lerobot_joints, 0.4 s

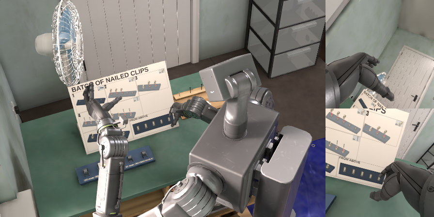R joints -13 18 2 126 -2 -74 68, 443 -291 102, 34 27 -90, 63 -78 0, 30, tips 12 10 105, 12 68 106, 5 36 62, -9 34 56, -18 33 50. L joints 40 32 -25 135 29 -46 100, 482 37 525, 28 -96 -5, -89 -24 -38, 81, tips 13 10 103, 18 -89 104, 3 -89 105, -11 -90 102, -24 -88 86. Torso joints 759. Base. Camera -256 835 1550, 38 -58 -72, -86 -51 -4
{"right_j1.pos": -12.6, "right_j2.pos": 18.3, "right_j3.pos": 2.4, "right_j4.pos": 126.4, "right_j5.pos": -1.8, "right_j6.pos": -74.0, "right_j7.pos": 68.2, "right_grip.pos": 37, "right_thumb_x.pos": 12.1, "right_thumb_y.pos": 9.6, "right_thumb_z.pos": 104.6, "right_index_x.pos": 12.2, "right_index_y.pos": 68.3, "right_index_z.pos": 105.6, "right_middle_x.pos": 5.3, "right_middle_y.pos": 36.4, "right_middle_z.pos": 62.2, "right_ring_x.pos": -8.5, "right_ring_y.pos": 33.5, "right_ring_z.pos": 55.6, "right_little_x.pos": -18.3, "right_little_y.pos": 33.1, "right_little_z.pos": 49.5, "left_j1.pos": 40.2, "left_j2.pos": 32.3, "left_j3.pos": -24.9, "left_j4.pos": 135.2, "left_j5.pos": 28.7, "left_j6.pos": -46.4, "left_j7.pos": 99.7, "left_grip.pos": 100, "left_thumb_x.pos": 12.6, "left_thumb_y.pos": 10.3, "left_thumb_z.pos": 103.3, "left_index_x.pos": 17.8, "left_index_y.pos": -89.0, "left_index_z.pos": 104.3, "left_middle_x.pos": 3.3, "left_middle_y.pos": -89.5, "left_middle_z.pos": 105.3, "left_ring_x.pos": -10.6, "left_ring_y.pos": -90.1, "left_ring_z.pos": 102.1, "left_little_x.pos": -23.6, "left_little_y.pos": -87.9, "left_little_z.pos": 85.7, "t1.pos": 759.4, "forward.pos": 0.0, "left.pos": 0.0, "turn_left.pos": 0.0}

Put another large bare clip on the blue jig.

{"right_j1.pos": -23.2, "right_j2.pos": 26.6, "right_j3.pos": 19.1, "right_j4.pos": 124.3, "right_j5.pos": 13.7, "right_j6.pos": -64.5, "right_j7.pos": 66.3, "right_grip.pos": 38, "right_thumb_x.pos": 12.1, "right_thumb_y.pos": 9.5, "right_thumb_z.pos": 104.6, "right_index_x.pos": 12.2, "right_index_y.pos": 67.8, "right_index_z.pos": 105.5, "right_middle_x.pos": 5.3, "right_middle_y.pos": 36.6, "right_middle_z.pos": 61.9, "right_ring_x.pos": -8.6, "right_ring_y.pos": 33.5, "right_ring_z.pos": 55.6, "right_little_x.pos": -18.1, "right_little_y.pos": 33.2, "right_little_z.pos": 49.5, "left_j1.pos": 40.2, "left_j2.pos": 32.2, "left_j3.pos": -24.9, "left_j4.pos": 135.2, "left_j5.pos": 28.7, "left_j6.pos": -46.4, "left_j7.pos": 99.7, "left_grip.pos": 100, "left_thumb_x.pos": 12.6, "left_thumb_y.pos": 10.3, "left_thumb_z.pos": 103.3, "left_index_x.pos": 17.8, "left_index_y.pos": -89.0, "left_index_z.pos": 104.3, "left_middle_x.pos": 3.3, "left_middle_y.pos": -89.5, "left_middle_z.pos": 105.3, "left_ring_x.pos": -10.6, "left_ring_y.pos": -90.1, "left_ring_z.pos": 102.1, "left_little_x.pos": -23.6, "left_little_y.pos": -87.9, "left_little_z.pos": 85.7, "t1.pos": 759.3, "forward.pos": 0.0, "left.pos": 0.0, "turn_left.pos": 0.0}
